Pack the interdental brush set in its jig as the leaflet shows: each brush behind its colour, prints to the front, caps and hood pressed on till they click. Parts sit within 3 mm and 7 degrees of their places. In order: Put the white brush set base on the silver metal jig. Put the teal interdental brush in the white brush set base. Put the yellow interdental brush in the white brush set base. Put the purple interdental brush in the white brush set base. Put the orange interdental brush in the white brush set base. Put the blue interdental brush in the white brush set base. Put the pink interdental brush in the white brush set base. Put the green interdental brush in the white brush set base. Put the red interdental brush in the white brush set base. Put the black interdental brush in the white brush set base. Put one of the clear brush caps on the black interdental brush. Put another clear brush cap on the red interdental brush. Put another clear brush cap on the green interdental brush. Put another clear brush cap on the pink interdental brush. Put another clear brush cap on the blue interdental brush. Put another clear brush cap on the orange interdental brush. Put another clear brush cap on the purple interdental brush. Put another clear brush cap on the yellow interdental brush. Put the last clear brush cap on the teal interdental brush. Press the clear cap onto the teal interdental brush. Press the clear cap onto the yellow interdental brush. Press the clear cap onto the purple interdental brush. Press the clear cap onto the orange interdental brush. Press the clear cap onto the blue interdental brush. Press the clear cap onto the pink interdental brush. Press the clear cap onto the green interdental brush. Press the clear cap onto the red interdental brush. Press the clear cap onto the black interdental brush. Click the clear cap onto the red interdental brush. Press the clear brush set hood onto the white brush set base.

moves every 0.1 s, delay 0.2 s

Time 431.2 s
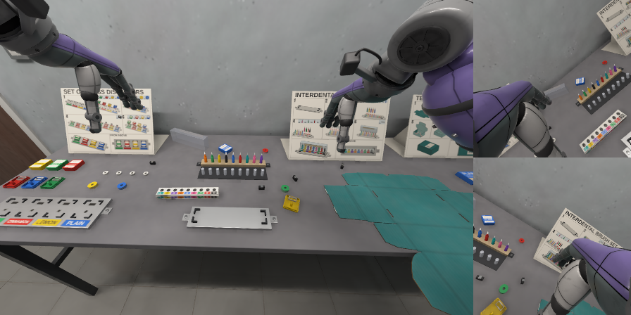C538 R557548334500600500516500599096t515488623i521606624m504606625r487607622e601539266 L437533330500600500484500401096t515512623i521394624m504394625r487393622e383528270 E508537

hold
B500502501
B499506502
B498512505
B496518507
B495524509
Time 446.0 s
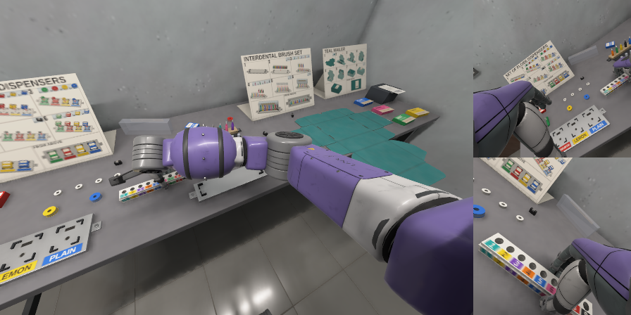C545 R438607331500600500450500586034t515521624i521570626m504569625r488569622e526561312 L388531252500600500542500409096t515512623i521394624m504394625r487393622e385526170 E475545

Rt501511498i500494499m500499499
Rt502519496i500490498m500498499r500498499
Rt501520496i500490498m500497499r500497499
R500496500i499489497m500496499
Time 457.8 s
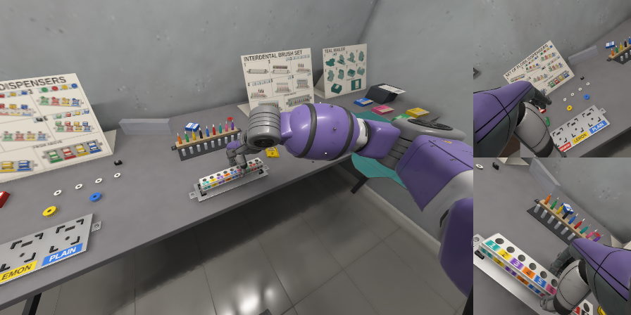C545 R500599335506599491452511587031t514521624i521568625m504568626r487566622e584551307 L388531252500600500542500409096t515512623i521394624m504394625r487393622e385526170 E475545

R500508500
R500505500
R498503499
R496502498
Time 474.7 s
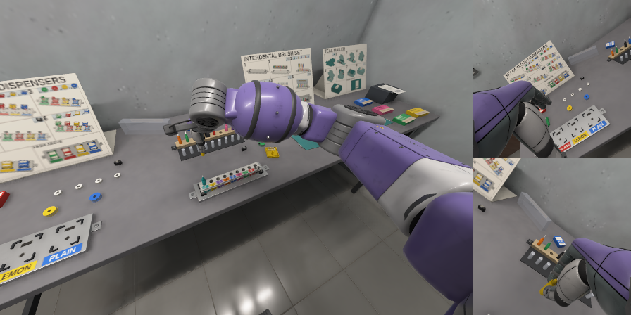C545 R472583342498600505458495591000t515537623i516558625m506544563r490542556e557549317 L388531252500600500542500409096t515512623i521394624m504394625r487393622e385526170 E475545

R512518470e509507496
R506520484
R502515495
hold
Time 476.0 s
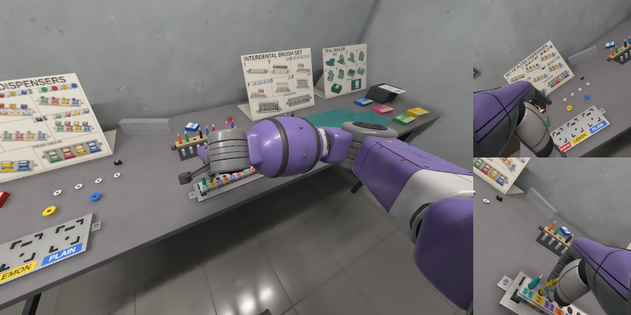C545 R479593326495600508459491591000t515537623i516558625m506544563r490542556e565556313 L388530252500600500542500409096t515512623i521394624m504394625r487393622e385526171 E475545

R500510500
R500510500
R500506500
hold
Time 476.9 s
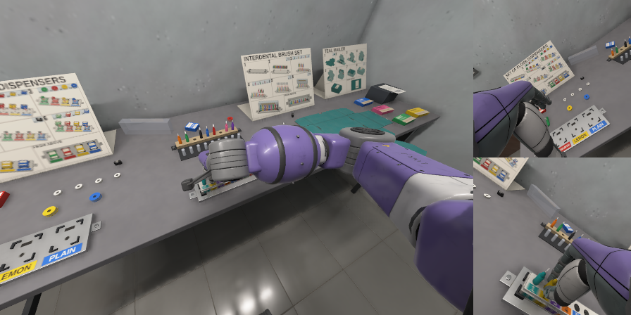C545 R479598326495600508459491591000t515537624i516558625m506544563r490542556e566559312 L388531252500600500542500409096t515512623i521394624m504394625r487393622e385526170 E475545

R500490500t500498500i499502500
R500481501t500498500i500502500
R501469504t500494500i500506500m500500501r500500502e500483506
R502462511t500494500i499506500m500499505r500499505e502477507
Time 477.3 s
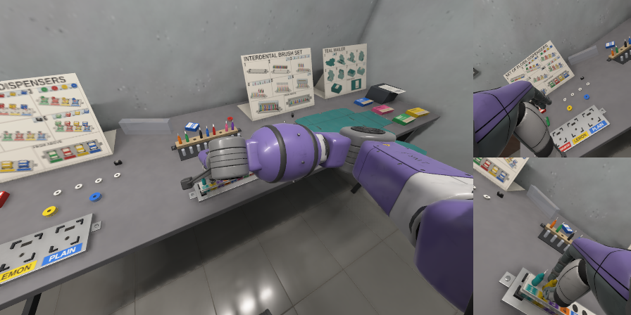C545 R479596326495600508459491591003t515535624i516560625m507544564r490542556e566558313 L388531252500600500542500409096t515512623i521394624m504394625r487393622e385526170 E475545

R505471528t500494500m500500504r500499505
R508484544499500499500m500500503r500499506
R510492553i500501500m500500506r500499505
R511496555499500500500
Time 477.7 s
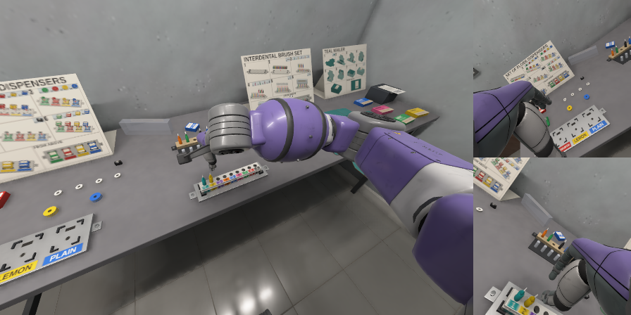C545 R480584332495600508459491591012t515528624i515566625m507543567r490541560e567551315 L388531252500600500542500409096t515512623i521394624m504394625r487393622e386526170 E475545

R510499553498499499500r500500502
R510499554e498492503
R510500555499500499500m500501501r500500501
R510500555499500499500
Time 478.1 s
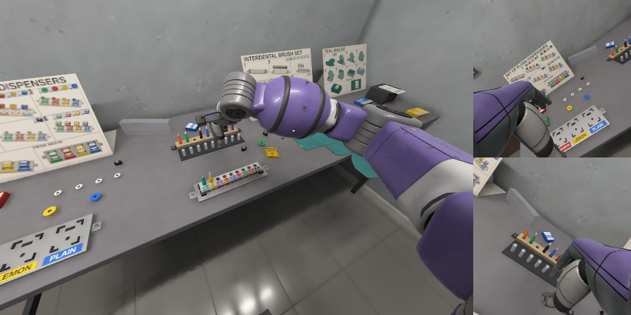C545 R484581354497600505459494591014t515527624i515568625m507543573r490540565e570548315 L388531252500600500542500409096t515512623i521394624m504394625r487393622e385526170 E475545

R510500554499500499500
R510501554499500499500
R509505553499500499500
R509510553499500499500
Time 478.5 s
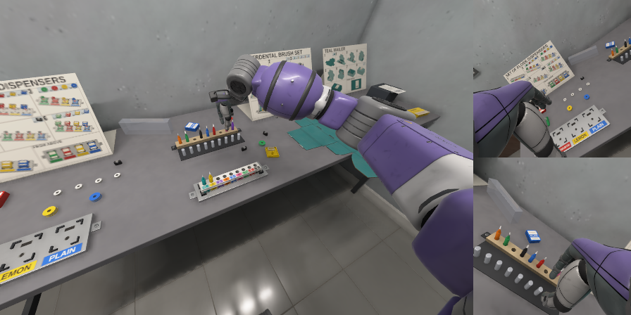C545 R489581377498600502458497591014t515527624i515568625m507544574r490540566e565545317 L388530252500600500542500409096t515512623i521394624m504394625r487393622e385526170 E475545

R508522546
R506532537
R504535522
R501531509
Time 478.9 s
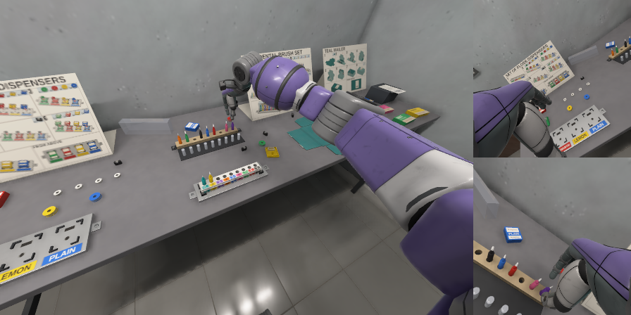C545 R494585398499600499458500591014t515527624i515568625m507544574r490540566e552544319 L388530252500600500542500409096t515512623i521394624m504394625r487393622e385526170 E475545

R500525502
R500517500
R499509500
R499503500
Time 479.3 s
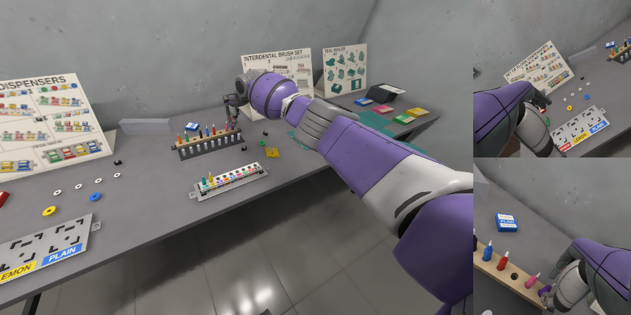C545 R495598404500600500458500591014t515527624i515568625m507544574r490540566e544548319 L388530252500600500542500409096t515512623i521394624m504394625r487393622e385526170 E475545

hold
hold
R501501500t500501500i500498500
R502502499t500504500i500496500
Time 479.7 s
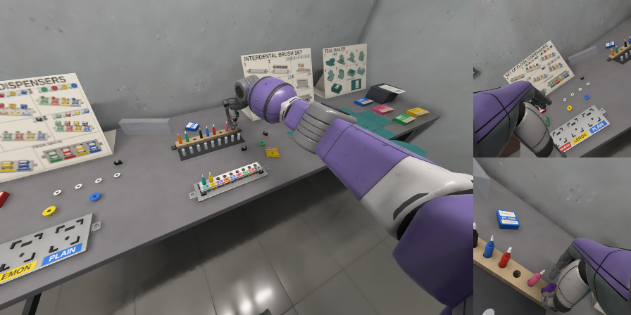C545 R495600404500600500458499591014t515527624i515568625m507544574r490540566e544549319 L388530252500600500542500409096t515512623i521394624m504394625r487393622e385526171 E475545

Ri500496500
Ri500495500
Rt500503500i500495500
Ri500495500
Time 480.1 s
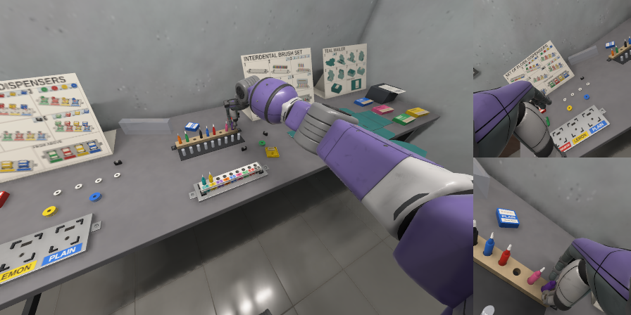C545 R495601404500600501458499591009t515530624i515564625m507544574r490540566e544549318 L388530252500600500542500409096t515512623i521394624m504394625r487393622e385526170 E475545

Rt500503500i501495500
Rt500503500i501495500
Ri501495500
Rt500501500i500497499
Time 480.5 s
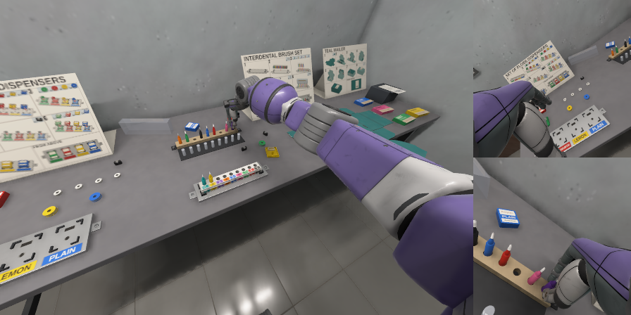C545 R495601404500600500458499591004t515533624i516558626m507544574r490540566e544549318 L388530252500600500542500409096t515512623i521394624m504394625r487393622e385526170 E475545

Rt501507498i501493497m500500498r500500499
R500499500t501512496i502488495m500500497r500500497
R500494500t501514495i502488495m500500497
R500486500i502487495m500500497r500500497e503490502
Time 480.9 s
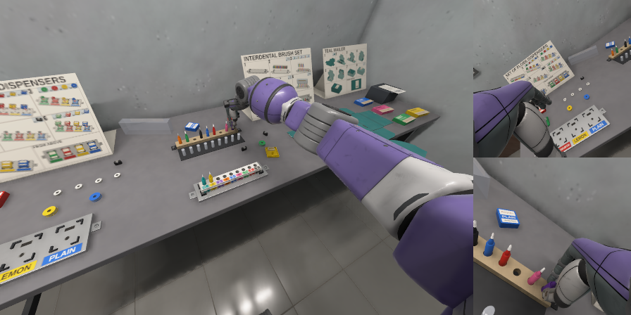C545 R495601404500600500458499591002t515533624i516556625m507544573r490540565e544549318 L388530252500600500542500409096t515512623i521394624m504394625r487393622e385526170 E475545

R500475498m500500497r500500497
R499467493m500500497
R497469478t502513496m500500497r500500497
R495473463
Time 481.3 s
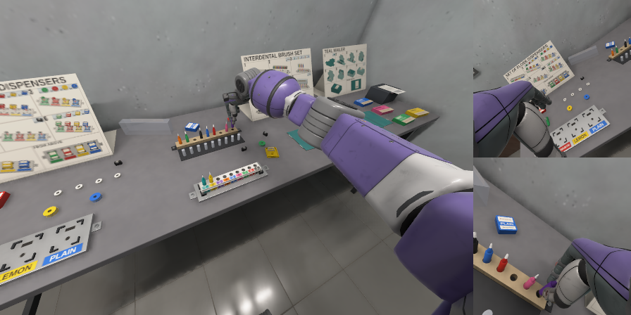C545 R495593404500600501458499591001t515534623i516556625m507544569r490540561e546546319 L388531252500600500542500409096t515512623i521394624m504394625r487393622e385526170 E475545

R495484453500500500500m500500497r500501497
R494492448500500500500
R493497447500500500500m500500497r500501498e528502493
R492500446500500500500e523500494
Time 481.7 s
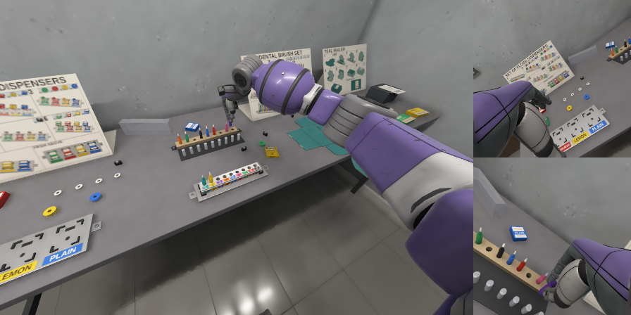C545 R493584388500600502458498591001t515534624i516556625m507544566r490541558e559545318 L388531252500600500542500409096t515512623i521394624m504394625r487393622e385526170 E475545

R493501448500500501500e518503494
R492501446500500501500m500501499r500501499e513505495
R492500446500500500500e509504496
R492501446500500500500e504503498
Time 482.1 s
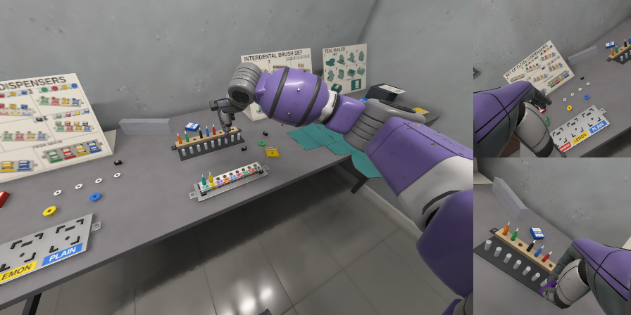C545 R489583365499600504459496591001t515534624i516556625m507544564r490541557e570546315 L388531252500600500542500409096t515512623i521394624m504394625r487393622e385526170 E475545

R493503448
R493506449500500500500
R493511453
R494517460
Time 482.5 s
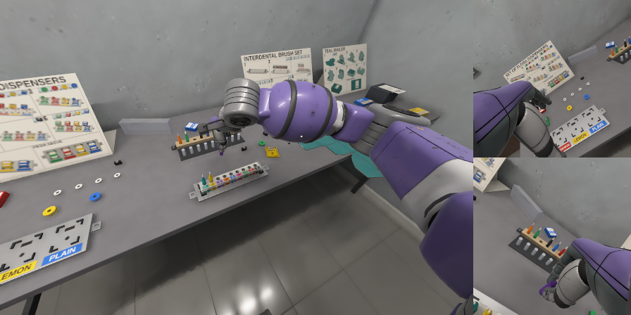C545 R486583343498600505459495591001t515534624i516556625m507545563r490542556e572547314 L388531252500600500542500409096t515512623i521394624m504394625r487393622e385526170 E475545

R496520474
R498518490
R500510498
R500504500
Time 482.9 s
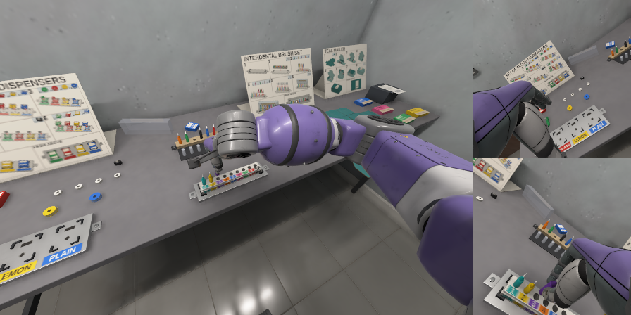C545 R484590329498600505459494591001t515534624i516556625m507545563r490542556e570553313 L388531252500600500542500409096t515512623i521394624m504394625r487393622e385526171 E475545

hold
hold
R500502501499500500500
R501504501498500501500
R501506501498500501500
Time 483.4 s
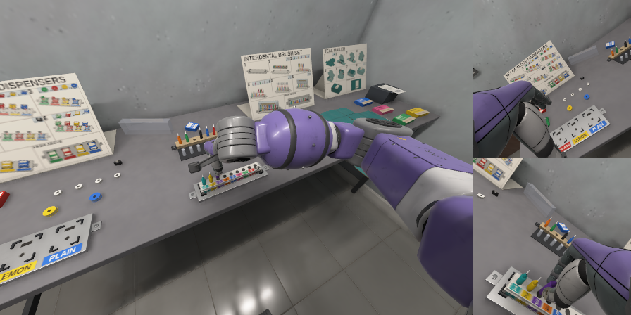C545 R483592329498600505459495591001t515534624i516556625m507545563r490542556e570554313 L388531252500600500542500409096t515512623i521394624m504394625r487393622e385526170 E475545

R500506501
R500507500
R500509500
R500511500
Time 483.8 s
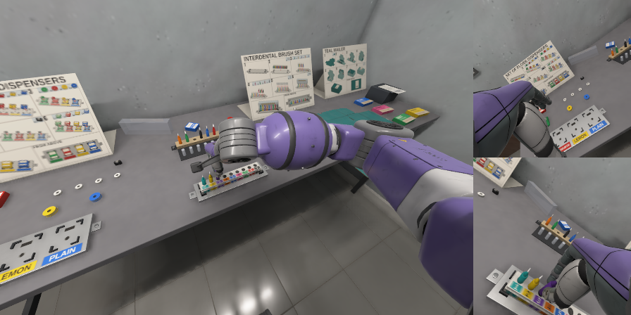C545 R484594329497600503459496591001t515534624i516556625m507545563r490542556e571555312 L388531252500600500542500409096t515512623i521394624m504394625r487393622e385526170 E475545

R500510500e501501499
R500506500
hold
hold
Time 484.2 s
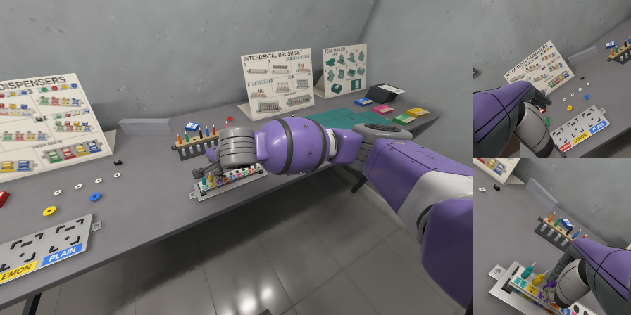C545 R484598329497600503459496591001t515534624i516556625m507545563r490542556e571556311 L388531252500600500542500409096t515512623i521394624m504394625r487393622e385526170 E475545

Rt502510497i502491497r500501500
R500499500t501503499i501497499r500501500
R500498500t500499500i500501500r500499500
R500496500i499501500r500499500
R500490500t500498500i499501500
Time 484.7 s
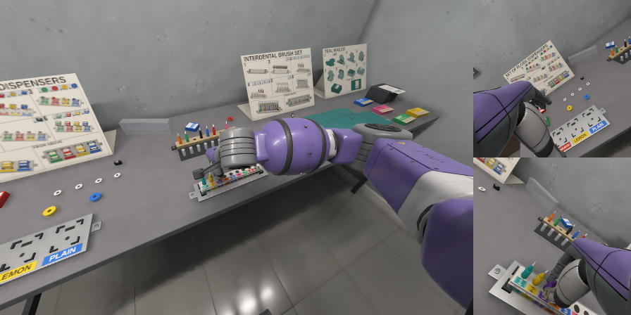C545 R484598329497600503459496591002t515534624i517556625m507545563r490543556e571556311 L388531252500600500542500409096t515512623i521394624m504394625r487393622e385526170 E475545

R500482500t500498500i500502500
R498470503t500494500i499508500m500500502r500500502
R493463508t500494500i499509500m500501504r500499505
R482471520t500496501m500499505r500499505e479486510
